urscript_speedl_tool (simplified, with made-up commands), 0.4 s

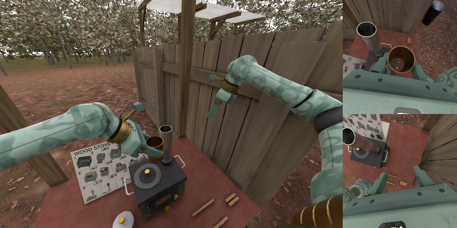R 196 251 482, -29 94 18, 54 0 84, 74. L -55 289 291, 64 71 30, 42 0 -91, 57. Base. Head -29 29. Camera 753, 0 48 88, 100 0 0

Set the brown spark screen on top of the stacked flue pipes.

right: speedl(in_tool([0.000, 0.000, 0.000, 0.00, 0.00, 0.00]), a=5)
right: rq_move(84)
left: speedl(in_tool([0.170, -0.139, -0.010, 0.50, 0.00, -0.50]), a=5)
left: rq_move(147)
set_base([0.000, 0.000, 0.000])
set_head([0.00, 0.00])
